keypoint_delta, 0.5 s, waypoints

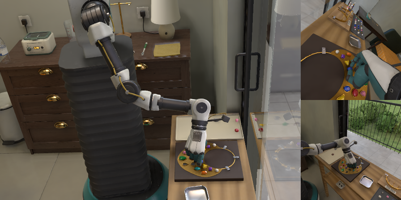R 95 1061 1147, -1 100 0, -31 0 -95, 2, tips 18 34 106, 18 58 108, 7 44 64, -10 41 58, -21 41 52. Base. Camera 1086, -6 54 84, 99 10 0

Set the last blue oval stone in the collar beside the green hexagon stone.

R500504501497500497501500505t500503499i500496498m500500500r500499501l500500500 B500500500
